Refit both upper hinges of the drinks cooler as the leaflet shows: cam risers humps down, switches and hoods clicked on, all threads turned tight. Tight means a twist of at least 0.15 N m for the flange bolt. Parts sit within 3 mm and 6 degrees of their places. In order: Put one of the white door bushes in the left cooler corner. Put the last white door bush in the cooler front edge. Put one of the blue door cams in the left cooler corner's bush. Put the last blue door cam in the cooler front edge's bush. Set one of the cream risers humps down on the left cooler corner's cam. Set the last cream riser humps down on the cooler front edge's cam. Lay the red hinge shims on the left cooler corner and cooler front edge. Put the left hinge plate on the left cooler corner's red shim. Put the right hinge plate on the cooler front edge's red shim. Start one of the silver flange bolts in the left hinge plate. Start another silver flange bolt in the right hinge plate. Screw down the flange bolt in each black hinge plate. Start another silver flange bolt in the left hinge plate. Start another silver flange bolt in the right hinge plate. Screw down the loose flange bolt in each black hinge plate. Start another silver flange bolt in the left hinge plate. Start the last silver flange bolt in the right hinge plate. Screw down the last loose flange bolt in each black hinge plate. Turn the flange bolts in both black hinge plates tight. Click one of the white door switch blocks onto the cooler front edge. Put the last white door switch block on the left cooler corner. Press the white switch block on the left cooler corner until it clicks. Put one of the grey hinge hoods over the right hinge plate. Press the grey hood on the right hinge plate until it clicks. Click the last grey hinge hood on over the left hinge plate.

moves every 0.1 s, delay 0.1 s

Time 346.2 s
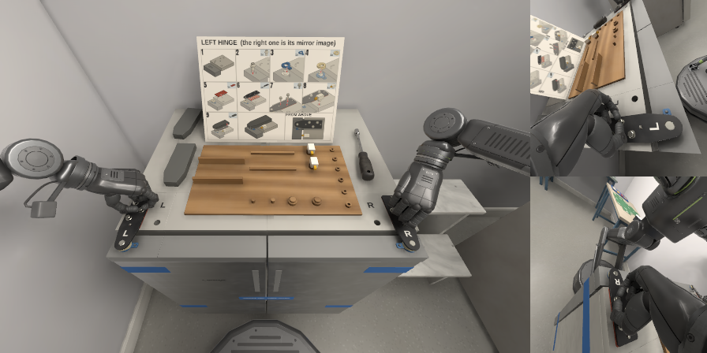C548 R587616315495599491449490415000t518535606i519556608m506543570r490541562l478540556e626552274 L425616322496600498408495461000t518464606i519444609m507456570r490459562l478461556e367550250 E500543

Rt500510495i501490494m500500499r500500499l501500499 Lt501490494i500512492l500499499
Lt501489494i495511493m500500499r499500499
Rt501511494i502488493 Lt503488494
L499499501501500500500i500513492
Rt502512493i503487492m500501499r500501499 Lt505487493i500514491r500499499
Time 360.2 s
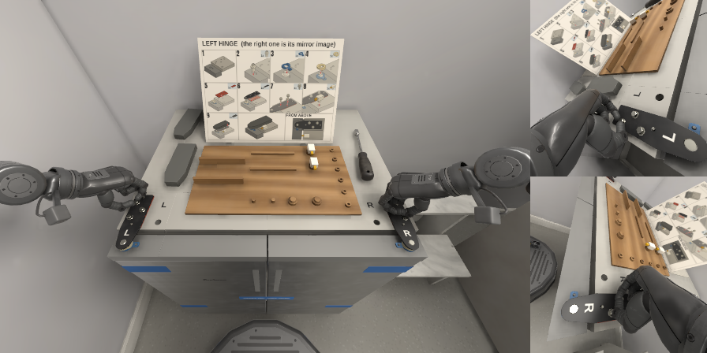C548 R582616320504600497414505550000t516539606i520547607m507546562r490543556l479542551e639553245 L419616329507599508435511425000t520463607i518444609m506455563r490457556l478458551e365553240 E500543

R501500507501508500500 Lt499476481i507527475
hold
hold
R501500506500506500500
R501500506500511500500
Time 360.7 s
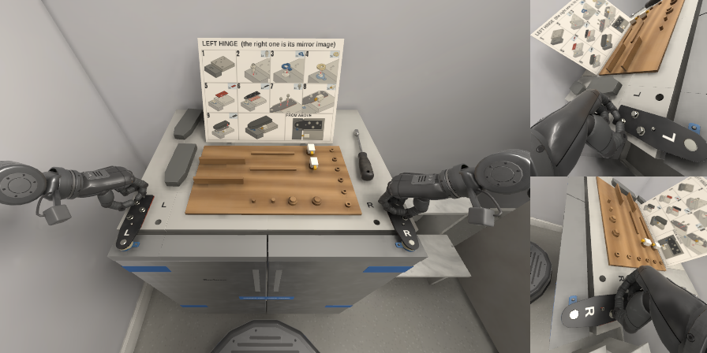C548 R582616320504600497419505558000t516539606i520547607m507546562r490543556l479542551e639553244 L419616329507599508435511425000t519463607i518444609m506455563r490457556l478458551e366553241 E500543

R501500506500509500500
hold
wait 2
R502499506t506526481i505482481m500499501r500499500 L503500500t499487492i504516489
R502498506501500501500t504514491i502494491m500500502r500500503l500499501 L503499500499501501500t500501500i500501500
R502494507501494501500t502498500i499509499m500497507r500496506l500498505 L503495499499503501500i500499500
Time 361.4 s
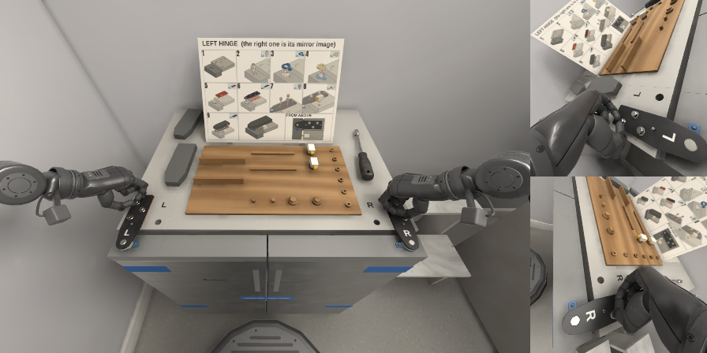C548 R582616320504600496424505565000t516539606i520547607m507545563r490543556l479542551e639553243 L419616329507599508435511425000t519463607i518444609m506455563r490457556l478458551e366553240 E500543

R503491507502486502500t502492501i498515501m499499510r500498509l501498508 L504492498498506502500t500502500i500498500
R505490510503476503500t501492502 L507492495497512504500t501502500i500497500
R506495507501467504500r500500504l500500504 L511495491495518506500t500506500i499493499m500501504r500502503l501502502
R507497508501462505500m500500502 L513498488495520506500t499504500i499495499m500502507r500503504l501503503
R507498508501460506500t500499500l500500501e490499534 L513501488495519506500m500501508r500501505l500502505
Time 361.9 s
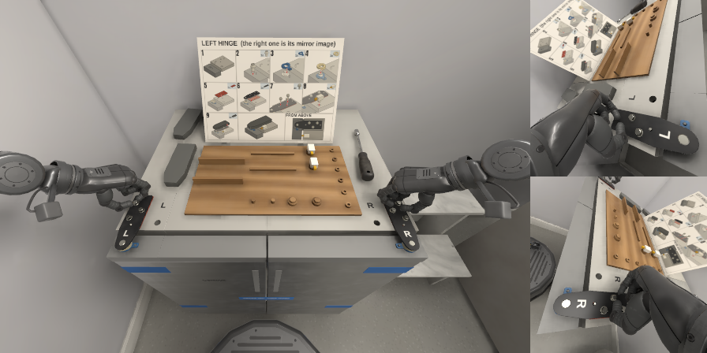C548 R584613322500600499406500534005t517532607i518562608m506544573r490540566l479539559e637553250 L422613325502600502421503439006t519468607i518439609m506456564r490458557l478460552e366552244 E500543

R507500508501460506500e487499538 L509504491496514505500t499500500m500500507r500501503
R507500508501462506500 L504506495498509503500i500500499m500500505l500500502
R505504506500469505500 L501505498m500500502r500500502l501500502
R503506503499478503500 Lm500500502r500500502
R501505500499489501500 Lr500500502l501500502
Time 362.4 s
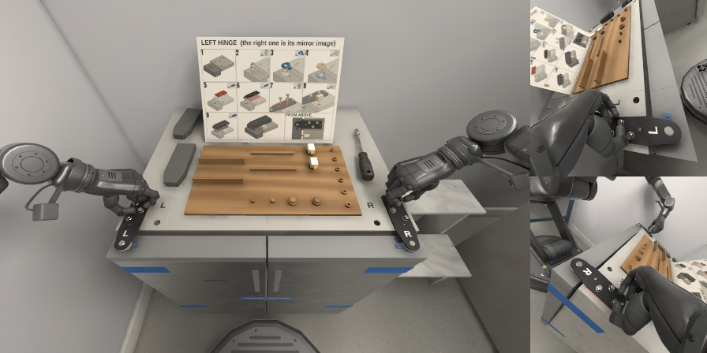C548 R587614326490599497404490473006t517532607i518562608m506543574r490540566l479539560e631554266 L425615321496600498412495454007t518469606i518437608m506457573r490460562l478461557e367552247 E500543

R500501499500496500500 Lr500500502l500500502
R500499499 Lr500500502
Lr500500502
hold
L500500499
L500501499
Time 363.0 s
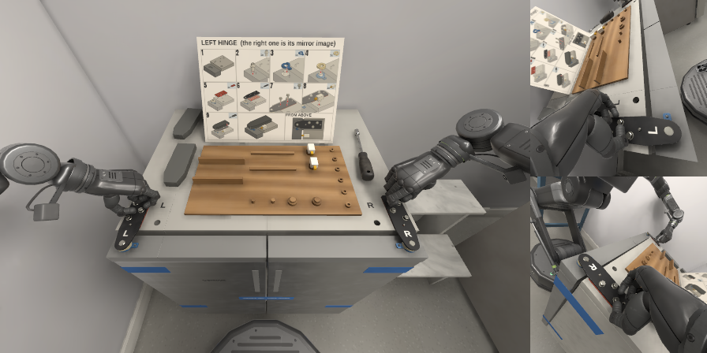C548 R587615326490599496406489467006t517532607i518562608m506543574r490540566l479539560e630554267 L425615321496600498412496453007t518469606i518437608m506457574r490460565l478461559e367552248 E500543

L500501499t500495500i501505500
hold
Li501505500
Li500505500
Li500505500
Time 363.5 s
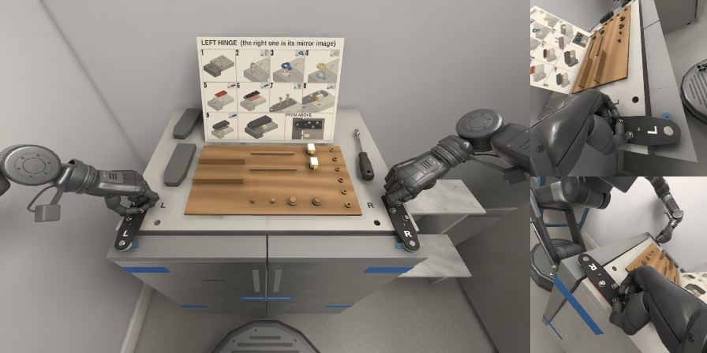C548 R587615326490599496406490467006t517532607i518562608m506543574r490540566l479539560e630554267 L425616321496600498412496453000t518464607i519442608m506457574r490460566l478461559e367552248 E500543

Lt500503499i500501499
L500500499t501492494i502510493m500500498r500500499l501500499
Lt502482488i504518486m500500497r500500497l501499498
Lt503475482i506524480m500500497l501499497
Lt503479486i505521484m500500497r500500497
Li505522484m500500497r500500497l500500498
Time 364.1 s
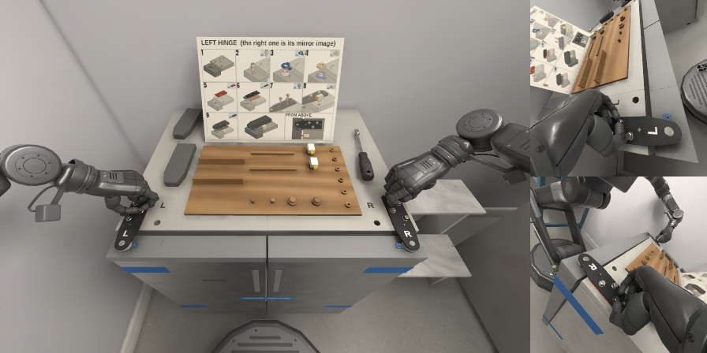C548 R587615326490599496406490467006t517532607i518562608m506543574r490540566l479539560e630554267 L425616321496600498412496453000t518464606i519443608m506457571r490460563l479460557e367552248 E500543

Lt503477484i506524482m500500497l500500498
L500500499t503475481i506526479m500500497r500500497l500500498
Lm500500497l500499498
Lm500500497r500499497l500499498
L500500499500502500500m500500497l500499498
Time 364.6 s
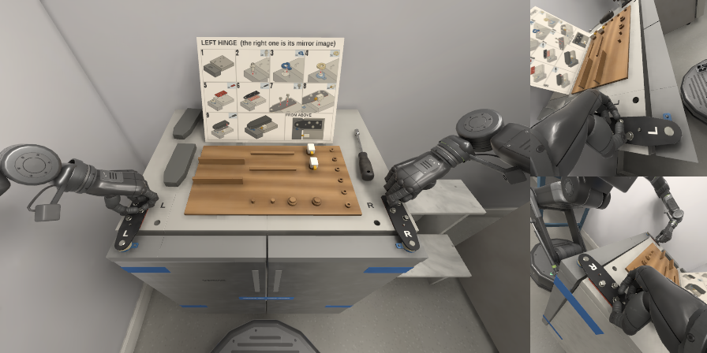C548 R587615326490599496406490467006t517532607i518562608m506543574r490540566l479539560e630554267 L425616321496600498412496453000t518464606i518443609m506456567r490460559l479460554e367552248 E500543

L500500499500510500500
L500500499500518500500m500499498r500499498l500499498
L500500499500523500500
L501500499500524500500e505496517
L501500498500524500500m500499499r499499499
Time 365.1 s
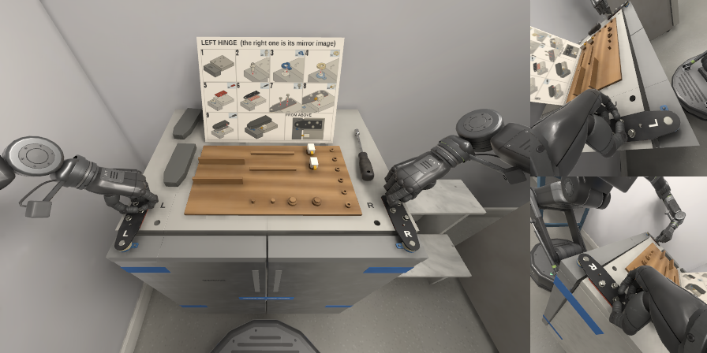C548 R587615326490599496406490467006t517532607i518562608m506543574r490540566l479539560e630554267 L425616322496600499403496477000t520463606i518443609m506456563r490458556l478458551e368552253 E500543

L501500498500524501500
L500500498500524501500
L500500498500523500500
L500500498500515500500
hold
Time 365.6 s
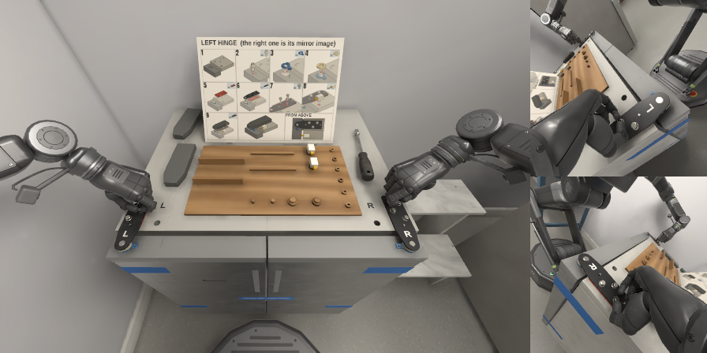C548 R587616326490599496406489467006t517532607i518562608m506543574r490540566l479539560e630554267 L425616322496600501401496516000t522463606i518443609m506455563r490457556l478458551e371551261 E500543

hold
L499500497500506500500
L499500497500510500500
L499501498499509500500
L499501498
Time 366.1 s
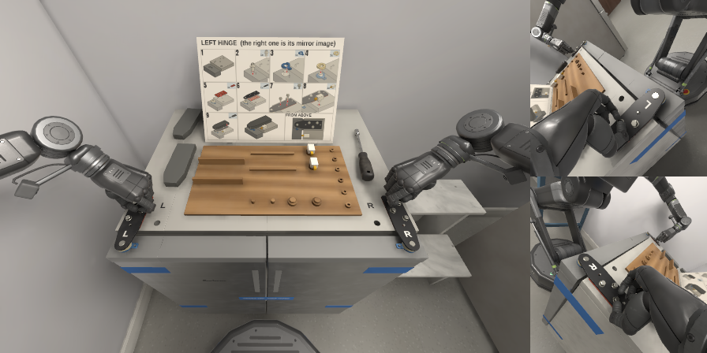C548 R587615326490599496406489467006t517532607i518562608m506543574r490540566l479539560e630554267 L425616321496600501404496526000t522463606i518443609m506455563r490457556l478458551e372551263 E500543

L499501498500501501500
hold
hold
R499496499500500499500 L499500498t498486491i503515490
R498493497501500498500 L499498498500499500500t500499500i500501500
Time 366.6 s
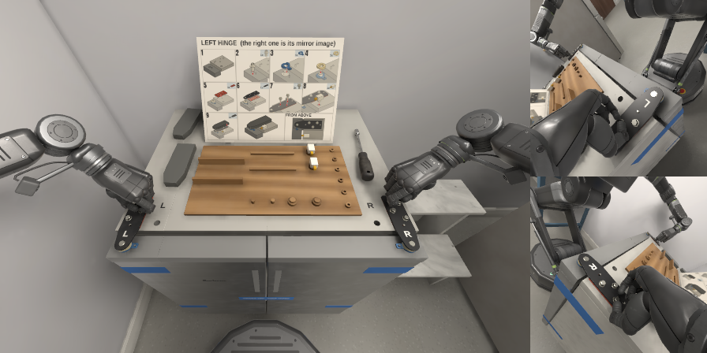C548 R587615326490599496406490467006t517532607i518562608m506543574r490540566l479539560e630554267 L425616322496600501404496528000t522464606i518443609m506455563r490457556l478458551e372551264 E500543

R494492493502501495500 L499496498500494500500t500501500i500499500
R489495489503501493500 L498493499500486499500t500502500i499498500
R487498487503501492500 L497492501500476498500t500503500i499497500
R488500488502501493500 L496493503500467497500t499506500i499494500m500501503r500501502l500501502e490497475
R492504492502501495500 L495496504501462497500t497504500m500502507r500501503l500501503
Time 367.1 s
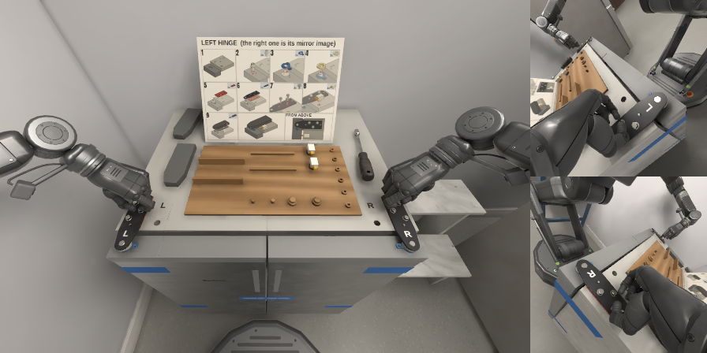C548 R583614322501600500405500468006t517532607i518562608m506543574r490540566l479539560e632552263 L425614322497600500400497505003t522466606i518441609m506455563r490457556l478458551e370551257 E500543

R497506496501500497500 L495498504501462497500t497502500i500497499m500502507r500502507l501502506
L495499503501462497500t497500500m500501507l501501504
R500501499 L495498504502462497500m500500505r500501503
L494499504502462498500r500500502l500500502
L495499503502462498500t499500500r500500502
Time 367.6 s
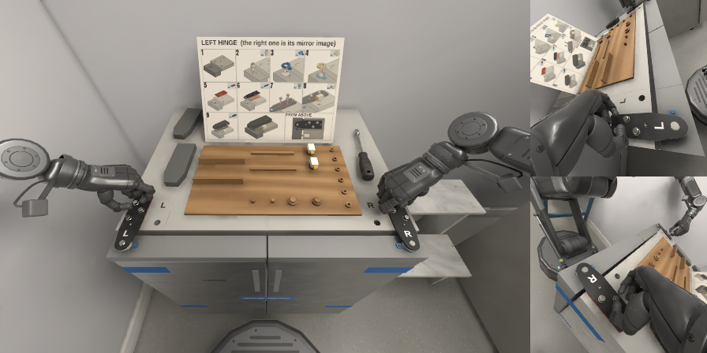C548 R582615321504600501405504468006t517532607i518562608m506543574r490540566l479539560e632553263 L422613324502600502418503442007t518469606i518437608m506457572r490460562l478460556e366552242 E500543

L496499503502462498500m500500501
L496499503503463498500r500500502l500500502
L496500503503463499500r500500502
L496502503503464499500l501500501
L497503504503470499500l501501501
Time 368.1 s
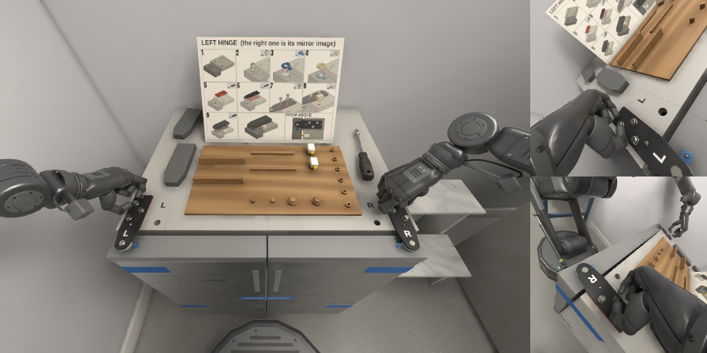C548 R582615321504600501405504468006t517532607i518562608m506543574r490540566l479539560e632553263 L420613326502600507470507405007t518469606i518437608m507457574r490460566l478460559e365553238 E500543

L498505503502477500500
L499504501501487500500
hold
hold
hold
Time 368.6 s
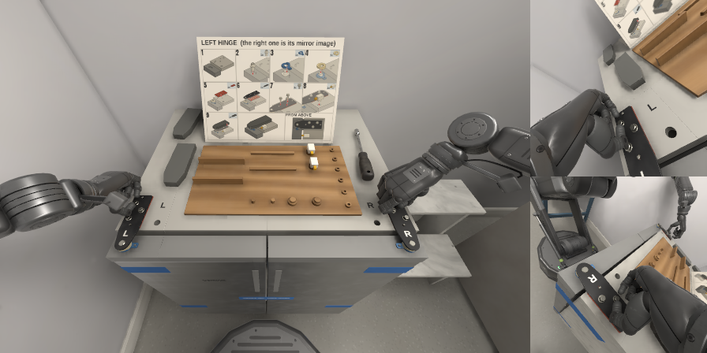C548 R582615321504600501405504468006t517532607i518562608m506543574r490540566l479539560e632553263 L419615327500600510497510401007t518469606i518437608m507457574r490460566l479461560e365554240 E500543

R500501500 L500499500
R499503500t500503500i500497500
Rt500505500i500495500
hold
Ri501495500
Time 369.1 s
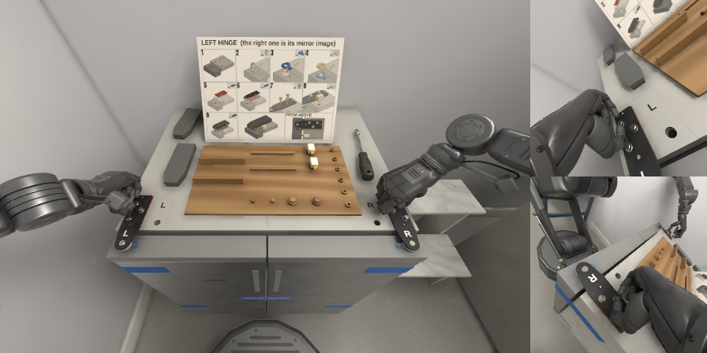C548 R582616321504600501405504468002t517534607i518559608m506543574r490540566l479539560e632553263 L419615327500600510497510401007t518469606i518437608m507457574r490460566l479461560e365554241 E500543

Rt500498500i501495500
Ri501495500
Rt501502497i501496497l500500499
Rm500500499r500500499
Rt500505498i500496497m500500498r500500498l500500498
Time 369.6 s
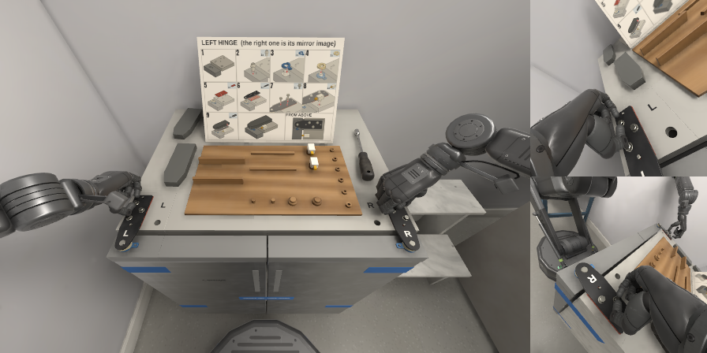C548 R582616321504600501405504468000t518534606i519555608m506543574r490540566l479539559e632553264 L419615327500600510497510401007t518469606i518437608m507457574r490460566l479461560e366554241 E500543

hold
Rt501505498i501494497m500500498r500501498l500500498
Rt501506498m500500498r500501498
Rt501507497i502493496m500500497r500501498l500501498
Rm500500497r500500497l501501498
Rt501508496i501492495m500500497r500500497l501501498
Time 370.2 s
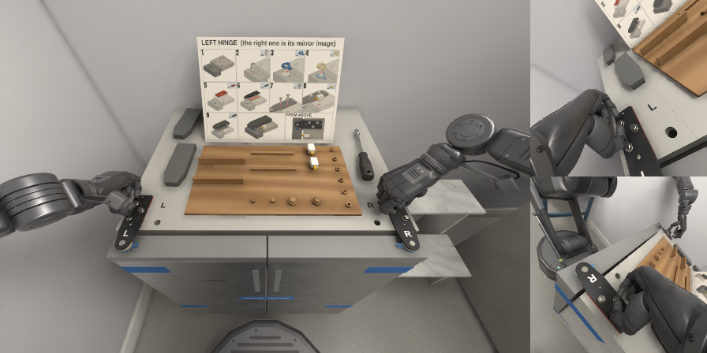C548 R582616321504600501405504468000t518535606i520555608m506543570r490541562l478540556e632553264 L419615327500600510497510401007t518469606i518437608m507457574r490460566l479461560e365554241 E500543

Ri500491495
Rt501509496r500501499l500500499
Rt501510495i502490495
Ri502490494m500501499r500501499l500500499
Rt501511494i502489494
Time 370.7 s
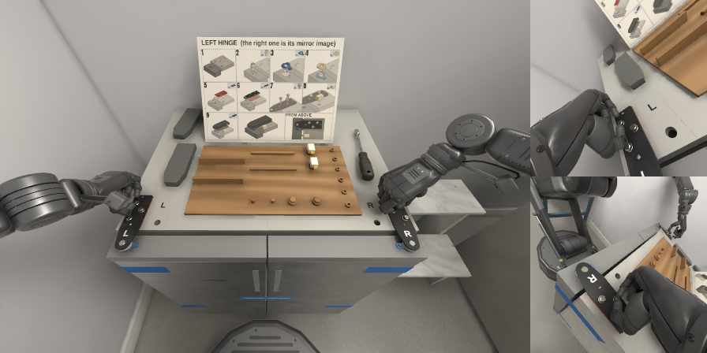C548 R582616321504600501405504468000t517535606i519555608m506543567r490542560l479540554e632553264 L419615327500600510497510401007t518469606i518437608m507457574r490460566l479461560e365554241 E500543

Rt501512494i502489493
Rt501512493i502488492m500500499r499500499
Rt501513493l500500499
Rt502514492i499487492
Ri500486491
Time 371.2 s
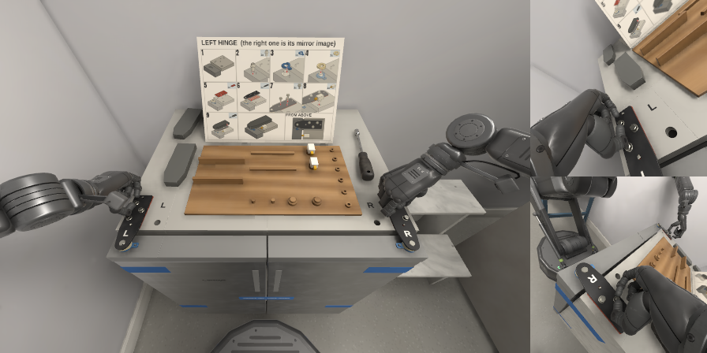C548 R582616321504600501405504468000t516535606i521555608m506544566r490542558l478541553e632553264 L419615327500600510497510401007t518469606i518437608m507457574r490460566l479461560e365554241 E500543

Rt504515491i502486491l501500500
Rt504516491i503486491m500500501r500500501l501500501
Rt504516490i503485490
R501500500500503500500t503517489
R501500500500509500500
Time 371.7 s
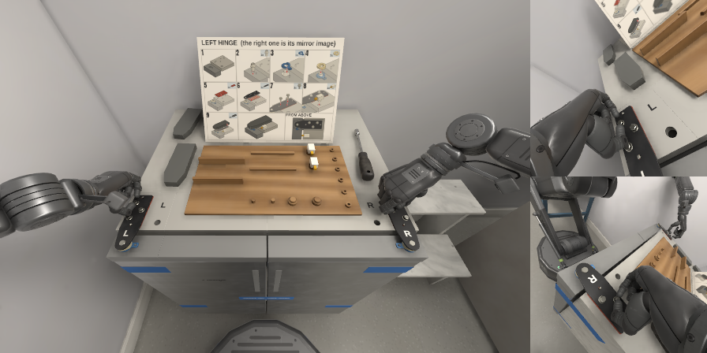C548 R582616321504600501405504470000t517535607i519555608m506544566r490542559l479540554e632553263 L419615327500600510497510401007t518469606i518437608m507457574r490460566l479461560e365554241 E500543

R501500500500513500500t503518489i503484490
R501500500501515500500
R501500500501516500500t504519488i504483489m500500499r500500499e505497488
R501500499500516500500
R501500499500516500500t505520487i503482488l500500499
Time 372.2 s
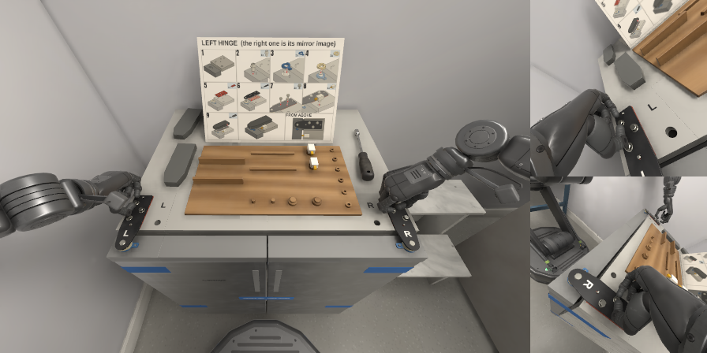C548 R582616321505600500400505494000t515535607i519555608m506544566r490542559l479540554e635552258 L419615327500600510497510401007t518469606i518437608m507457574r490460566l479461560e366554241 E500543

R501500500500516500500t506521486i504482487
R501500500500516500500
R501500500500516500500t507522485i504481487
R502500500500516500500
R502500500500516500500t507523484i504480486m500500499r500501499l500501499
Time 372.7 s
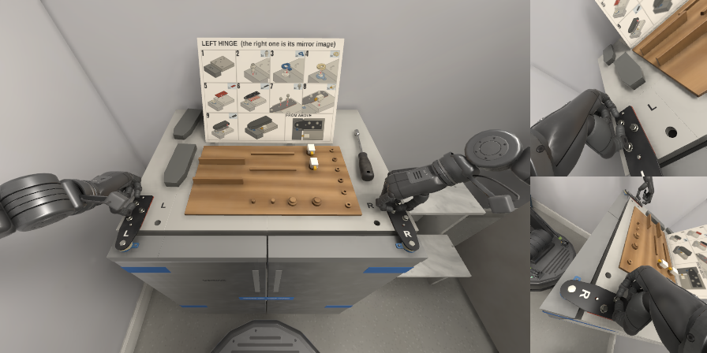C548 R582616321505600499402505521000t514535607i519555608m506544566r490542558l478540553e637553252 L419616327500600510497510401007t518469606i518437608m507457574r490460566l479461560e366554241 E500543

R501501500500513500500
Rt508524482i505479484
hold
R501501500500501500500t509525481i505478483r500500499
hold
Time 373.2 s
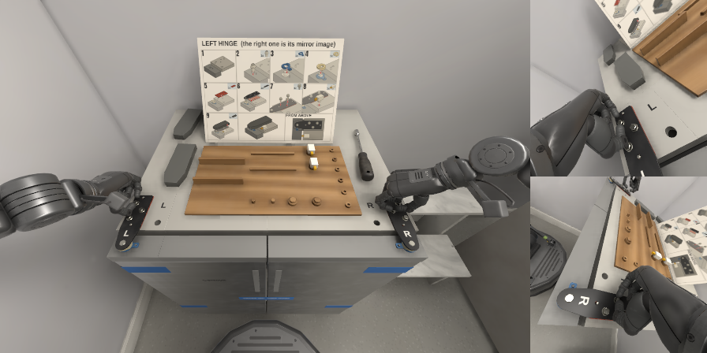C548 R582616321505600498405505532000t514535607i519555608m506544565r490543557l478541552e637553250 L419616327500600510497510401007t518469606i518437608m507457574r490460566l479461560e366554241 E500543

Rt509526480m500501499
R501501499500501500500t509526479i505477482
R502501499500506500500
R502501500500510500500t510527478i506476481m500500499l500500499
R501501499500508500500
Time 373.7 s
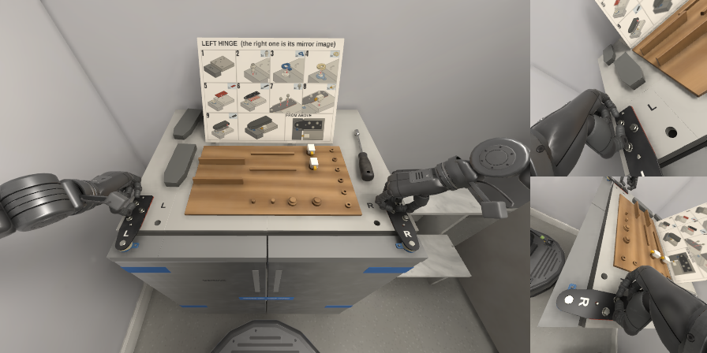C548 R582616321505600498408505538000t514535607i519555608m506545564r490542557l478541552e638553248 L419616327500600510497510401007t518469606i518437608m507457574r490460566l479461560e366554241 E500543

R501501499500504500500t510528477i506476480r500501499
hold
hold
R501501500500506500500
R501501500500511500500
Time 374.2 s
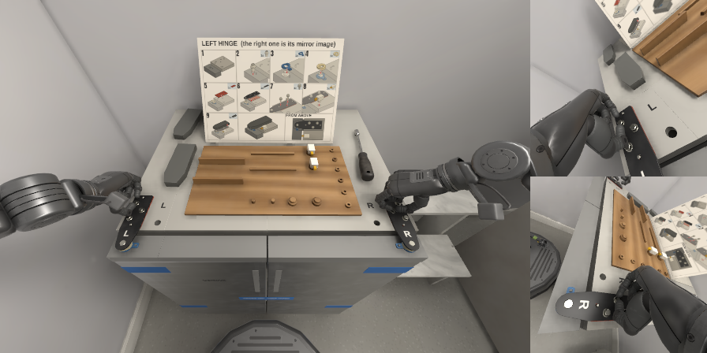C548 R582616321504600498410505543000t514535607i519555608m506545563r490543556l478541551e638553247 L419616327500600510497510401007t518469606i518437608m507457574r490460566l479461560e366554241 E500543

R501501500500509500500
hold
hold
R501500499t508523483i504481486 L501496500500507500500
R501499499t503509495i501493496 L502492498498516500500
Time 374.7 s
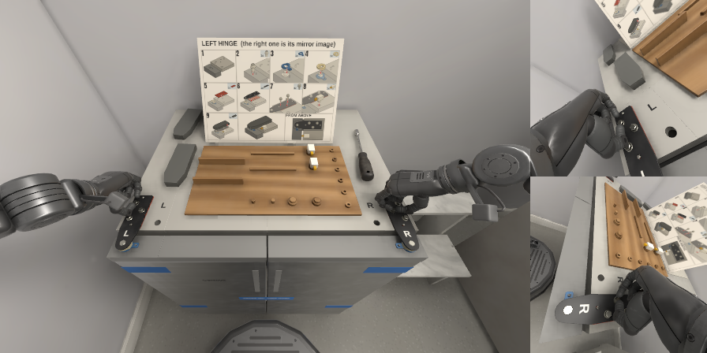C548 R582616321504600498413505549000t514535607i519555609m506545563r490543556l478541551e638553246 L419615327500600510496510401007t518469606i518437608m507457574r490460566l479461560e366554241 E500543

R501498499t500499500i500501500 L504493496496527501500
Rt500498500 L506496494496534501500
R501497500t500497500i500502500 L507497494496538502500
Rt500496500i500502499 L508498494496539502500
Rt500495500i499506500m500500502r500499501l500499501 L509500493496541503500e502496517
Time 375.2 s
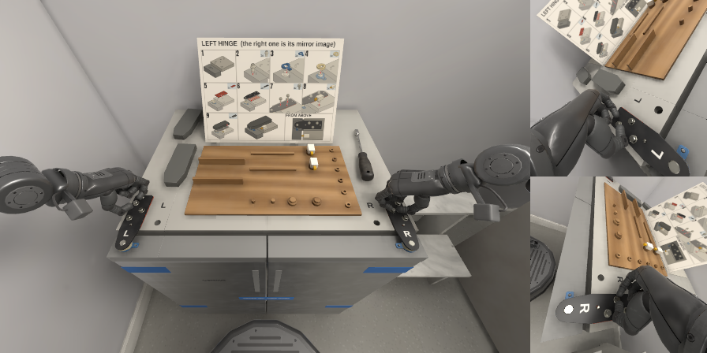C548 R582615321504600498413505550002t514534607i519557609m506545563r490543556l478541551e638553246 L422613325501600503447503415007t518469606i518437608m507457574r490460566l479461560e365553239 E500543

R500500500t502497500i499505500m500499505r500500503 L509501493497542503500e503494522
Rt503499500i499504500m500500506r500499504l501498505 L508502494498537503500
Rt503501499i500501499m500500506r500497505l501499504 L505506496498528503500
Rm500500506r500498506l501498504 L502505497499517502500
Rt501501500m500499504r500500504l501500504
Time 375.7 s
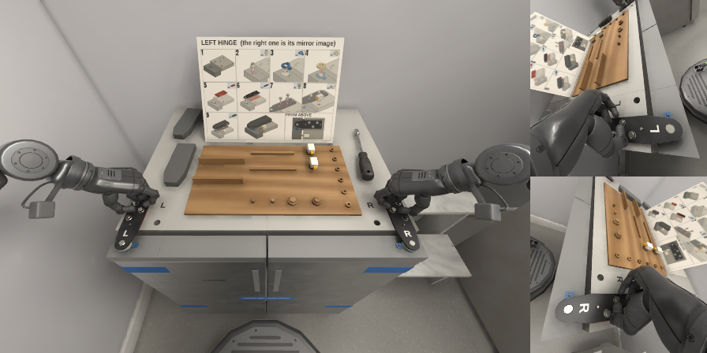C548 R582615321504600498413505550007t517531606i518562608m506544571r490540562l478539556e638553245 L425615322496600499408496461007t518469606i518437608m507457574r490460566l479461560e367551249 E500543

Rm500499503r500501503l501500504 L500500499500502500500
Rr500500502
hold
Rr500499501
hold
L500501500500497500500
L500503500500493500500t500499500i500501500
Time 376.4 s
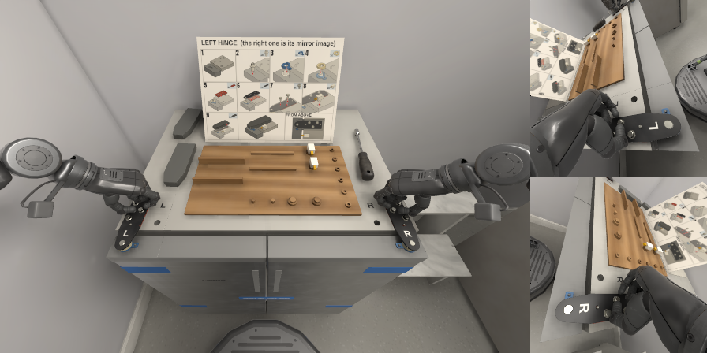C548 R582615321504600498413505550006t517532607i518562608m506543574r490540566l479539560e638553245 L425615322496600499407496463007t518469606i518437608m507457574r490460566l479461560e367551250 E500543

L499503500500493500500t500495500i500505500
L500500499500496500500
L500499499i501505500
Li501505500
Lt500504500i501505500
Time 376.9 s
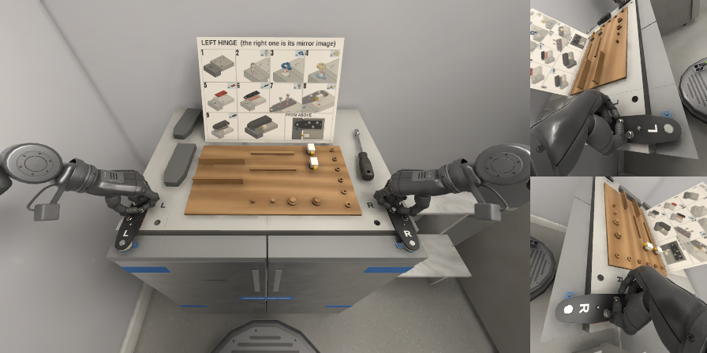C548 R582615321504600498413505550006t517532607i518562608m506543574r490540566l479539560e638553245 L425616322496600498410495456000t517464606i518442608m507457574r490460566l479461560e367551249 E500543

Lt500499498i500504497l500500499
Li500504497m500500499r500500498l500499498
Lt501495498i501506497m500500498
Lt501495498i501506497r500500497l500499498
Lt501494498i502507497m500500498
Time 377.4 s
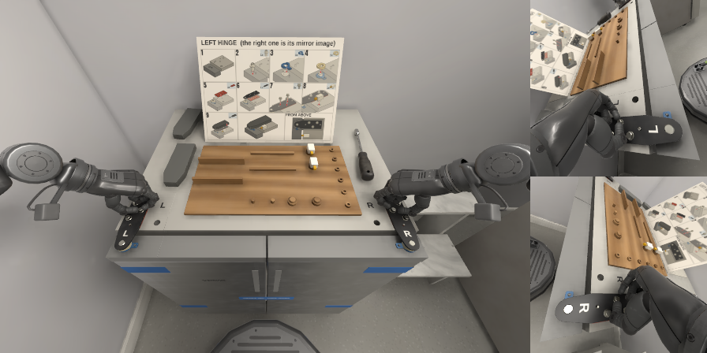C548 R582615321504600498413505550006t517532607i518562608m506543574r490540566l479539560e638553245 L425616322496600498410495456000t518465606i519444608m507457572r490460564l478460558e367551249 E500543

Li502508496m500500498r500499498l501500498
Lt501493497
Li501509494
Lt500492496m500499499r500500499
Li501510494
Lt501491495i502511493m500500499
hold
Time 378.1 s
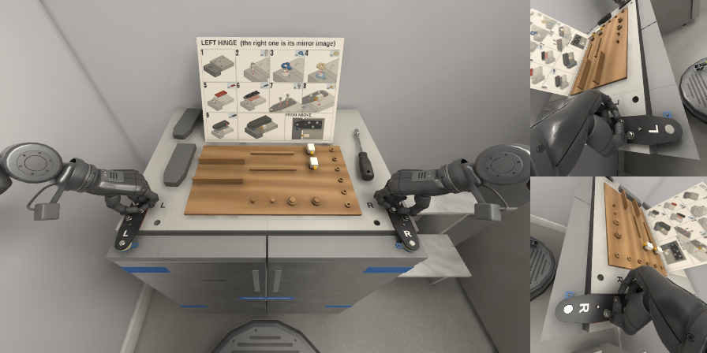C548 R582615321504600498413505550006t517532607i518562608m506543574r490540566l479539560e638553245 L425616322496600498410495456000t518464606i520443609m507456569r490459562l479460556e367551249 E500543

Lt501490494i500512492m500500499l500500499
Lt501488494i495510494r500499499
Lt503488493i496511493m500500499
Lt504487493i500513492r500499499
Li499514491m500500499
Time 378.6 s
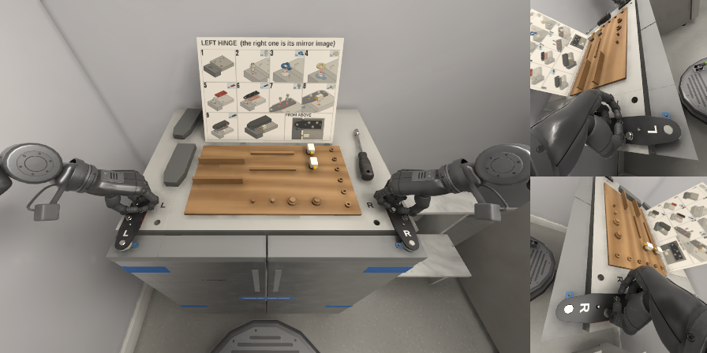C548 R582615321504600498413505550006t517532607i518562608m506543574r490540566l479539560e638553246 L425616322496600498410495456000t517464606i522445608m507456569r490459561l479460555e367551249 E500543

Lt504486492r500500499
Lt505485491i501515490l500499499
hold
L498500502500501500500t506484490i502516489m500500499
L498500502500506500500
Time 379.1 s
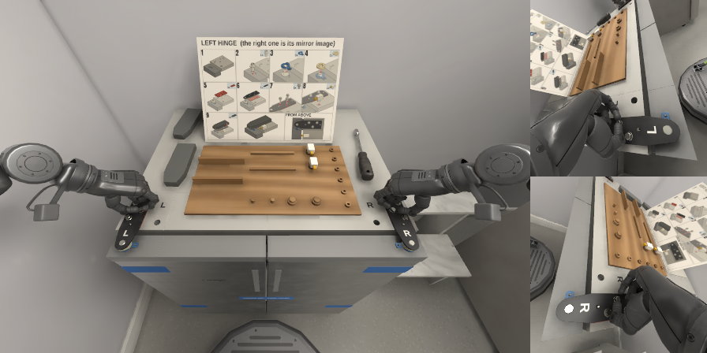C548 R582615321504600498413505550006t517532607i518562608m506543574r490540566l479539560e638553246 L425616321496600498410495457000t515464606i519444608m507456568r490459560l478459554e367551249 E500543

L498500502500512500500t506482489i503517489r500500499
L498500502501515500500
L498500502501515500500t506481488i504518488m500500499l500500499
L498500502500515500500
L498500502500515500500t505480487i504519487
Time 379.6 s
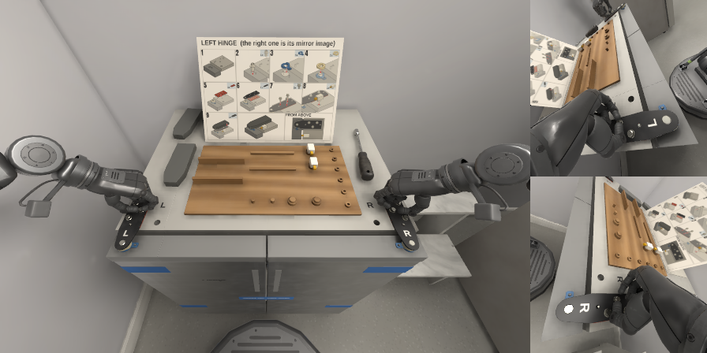C548 R582615321504600498413505550006t517532607i518562608m506543574r490540566l479539560e638553246 L425616322496600499403496477000t517464606i518444609m507456566r490459559l478459554e368552254 E500543

L499500501500515500500
L499500501500515500500e504497511
L499501501500515500500t504479486i505520485m500499499r500499499
L499501500500516500500
L499501500500516500500t502478485i505521484l501500499
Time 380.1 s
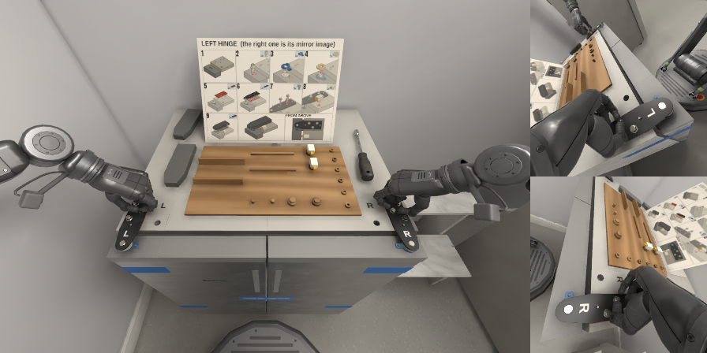C548 R582616321504600498413505550006t517532607i518562608m506543574r490540566l479539560e638553246 L425616322496600500400496503000t520464606i518444609m507456565r490458559l478459553e370551259 E500543

L499501500500514500500
L499501500500508500500t501477484i505522483r499500499
hold
L499501500500501500500t501476483i506523482m500500499l500499499
hold
